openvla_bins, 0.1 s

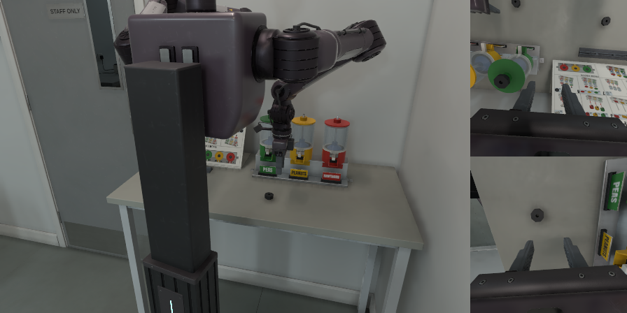R 165 41 1189, 1 92 39, 27 -38 88, 51. L 37 -249 1306, 1 92 39, -96 -10 27, 45. Base. Camera 1491, -2 -92 -39

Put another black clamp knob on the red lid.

126 131 128 128 128 128 117 127 127 128 128 123 126 103 128 128 128
